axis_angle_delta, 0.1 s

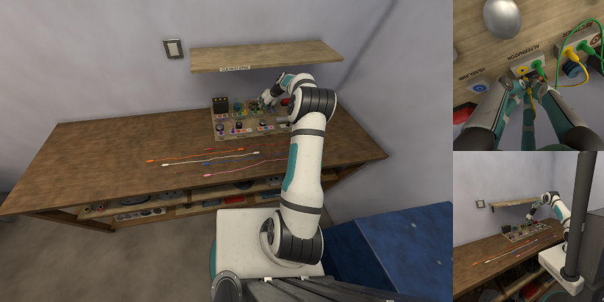R 827 -72 89, 41 23 -88, 80 37 47, 6, tips 0 -13 145, 11 -2 151, 6 9 146, -6 8 146, -11 -4 149. Base. Camera 16 184 723, 58 -2 -82, -3 -100 0

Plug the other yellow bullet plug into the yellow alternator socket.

position: 0.0 0.0 -0.2; rotation: -0.01 0.02 1.00 1.3; gripper: 0.0; thumb: 0.0 1.2 -0.7; index: -2.9 0.8 -1.8; middle: -1.0 -1.5 -1.2; ring: 1.2 -1.7 -1.4; little: 2.6 0.9 -1.7
base: 0.0 0.0 0.0
